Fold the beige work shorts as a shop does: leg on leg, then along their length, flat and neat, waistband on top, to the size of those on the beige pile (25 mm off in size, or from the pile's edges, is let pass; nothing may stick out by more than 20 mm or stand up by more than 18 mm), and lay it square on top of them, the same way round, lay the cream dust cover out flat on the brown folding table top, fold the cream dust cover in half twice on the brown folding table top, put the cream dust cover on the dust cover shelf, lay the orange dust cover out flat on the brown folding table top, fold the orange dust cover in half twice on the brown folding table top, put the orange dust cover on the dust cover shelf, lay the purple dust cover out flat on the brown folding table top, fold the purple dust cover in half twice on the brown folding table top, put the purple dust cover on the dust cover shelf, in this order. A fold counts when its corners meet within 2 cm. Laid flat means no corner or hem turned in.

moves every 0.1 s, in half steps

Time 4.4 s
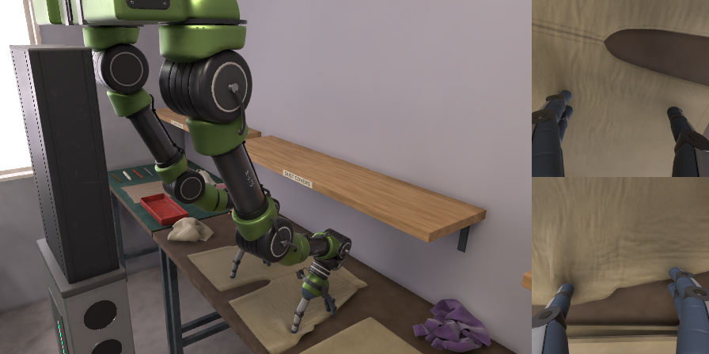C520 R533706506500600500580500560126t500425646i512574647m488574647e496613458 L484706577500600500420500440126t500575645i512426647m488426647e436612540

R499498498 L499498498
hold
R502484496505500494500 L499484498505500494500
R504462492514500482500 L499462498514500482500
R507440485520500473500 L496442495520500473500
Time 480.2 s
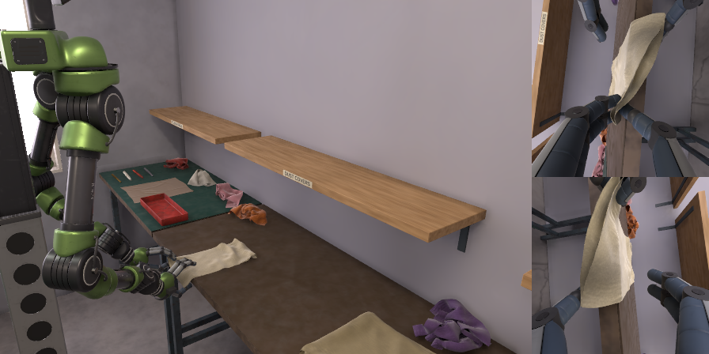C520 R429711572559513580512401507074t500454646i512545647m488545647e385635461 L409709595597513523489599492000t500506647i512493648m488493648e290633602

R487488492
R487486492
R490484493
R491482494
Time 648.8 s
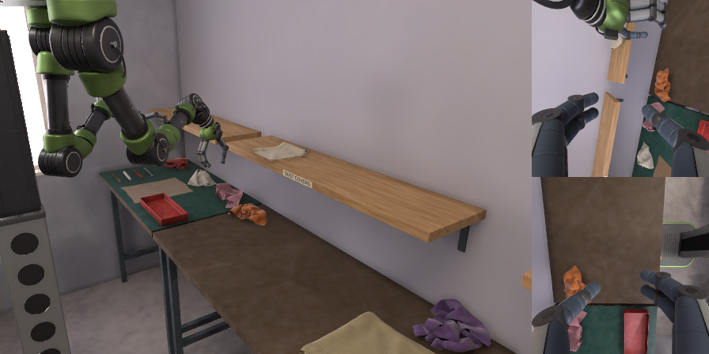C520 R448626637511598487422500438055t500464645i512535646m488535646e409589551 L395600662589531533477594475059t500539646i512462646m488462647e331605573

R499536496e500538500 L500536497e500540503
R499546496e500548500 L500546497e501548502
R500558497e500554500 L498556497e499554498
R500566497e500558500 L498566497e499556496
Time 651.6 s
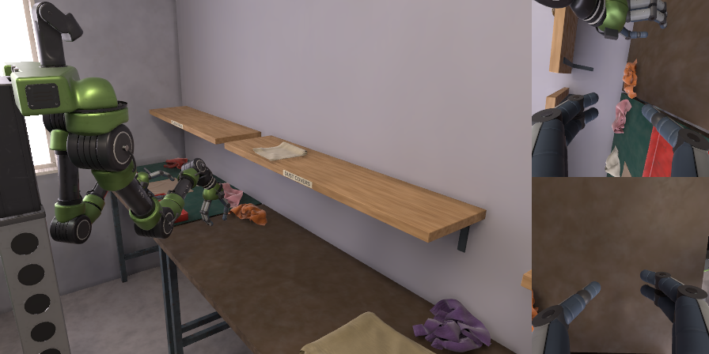C520 R448688637511598487422500438055t500464645i512535646m488535646e408650551 L395662662589531533477594475059t500539646i512462646m488462647e331666572

R500556497e501556502 L500556497e500558500
R500552497e501556502 L500552497e500558503
R500546497e501556502 L500546497e502558506
R499536498e501550504 L499536496e501554509
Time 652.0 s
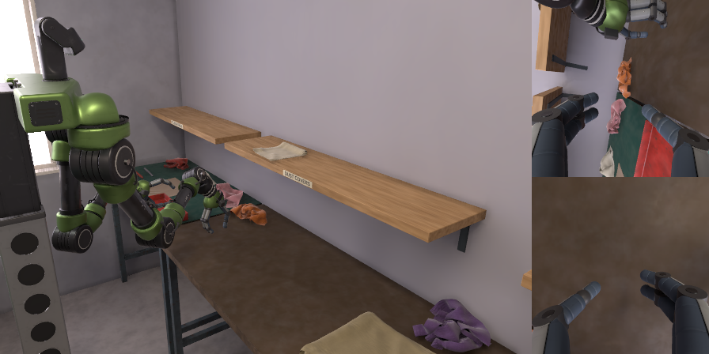C520 R448696637511598487422500438055t500464645i512535646m488535646e409659551 L395670662589531533477594475059t500539646i512462646m488462647e331675572

R499526498e500536503 L498526497e502540506
hold
L499506498
hold
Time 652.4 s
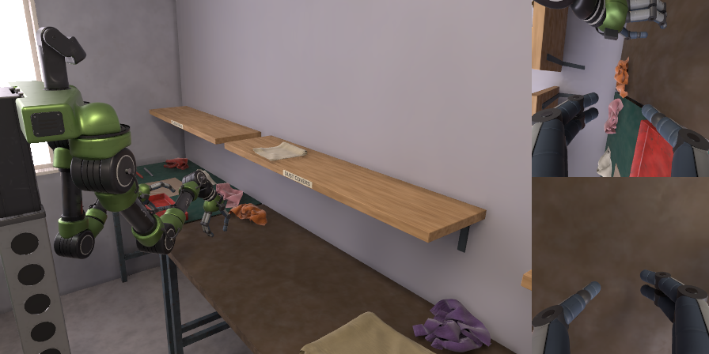C520 R448699637511598487422500438055t500464645i512535646m488535646e409663551 L395674662589530533477594475059t500539646i512462646m488462647e331680573

hold
B503500500
B512499500
B525497500
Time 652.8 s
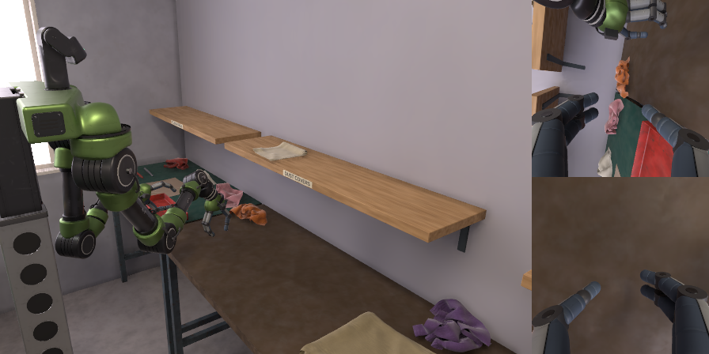C520 R450699638512598487422501438055t500464645i512535646m488535646e410663552 L397673663589530533478594475059t500539646i512462646m488462647e333680574

B537496500
B546495501
B552495501
B553495500
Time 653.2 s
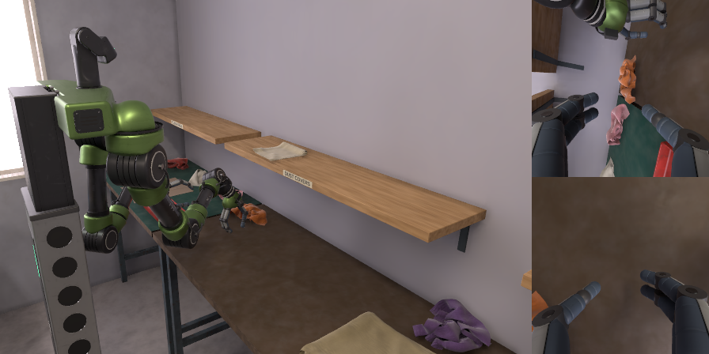C520 R469700648511598487422500437055t500464645i512535646m488535646e427663561 L416674673589531533477594475059t500539646i512462646m488462647e349680582

B549495500
B542496501
B531497501
B518498500
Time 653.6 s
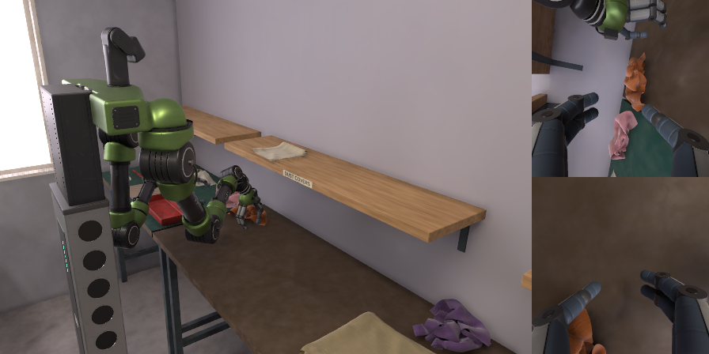C520 R484700656511598486422500437055t500464645i512535646m488535646e443663570 L431674681589531534477594475059t500539646i512462646m488462647e365680591

hold
hold
hold
R502500499
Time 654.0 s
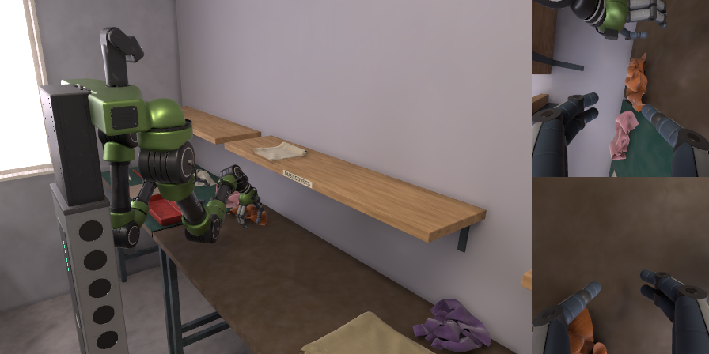C520 R483699656511598487422501437055t500464645i512535646m488535646e444663570 L430674680589530534477594475059t500539646i512462646m488462647e367680591

hold
hold
hold
hold
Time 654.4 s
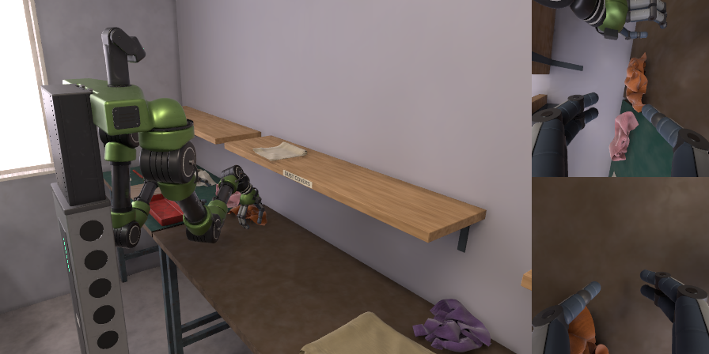C520 R484700656511598487422500437055t500464645i512535646m488535646e444663570 L431674680589531534477594475059t500539646i512462646m488462647e367680591

R514500522501502502500t500502500i500498500m500498500
R531506549501506504500t500505500i500497500m500496500
R544510572502508506500t500502500i500498500m500498500
R550510580502508506500t500507499i500495499m500495499
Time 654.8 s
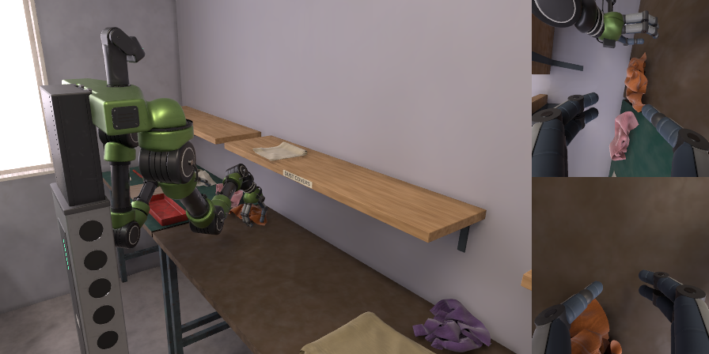C520 R488701664508599486420498440049t500467645i512533646m488533646e447658576 L431674680589531534477594475059t500539646i512462646m488462647e367680591

R550510580502508506500t500499500i500500501m500501500
R547508575502508506500i500501500m500501500
R533506553
hold
